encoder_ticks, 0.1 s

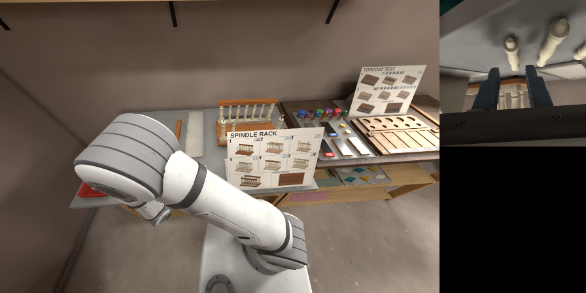R joints -82 39 131 -69 56 -12, 279 313 47, 74 -30 -60, 37 93 -1, 30. Torso joints 482. Base. Camera -1 156 706, 62 5 -79, 8 -100 0
1117,2492,3535,1263,2686,1906,30,482,0,0,2048

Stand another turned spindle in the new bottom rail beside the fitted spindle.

1118,2533,3530,1230,2670,1953,30,482,0,0,2048
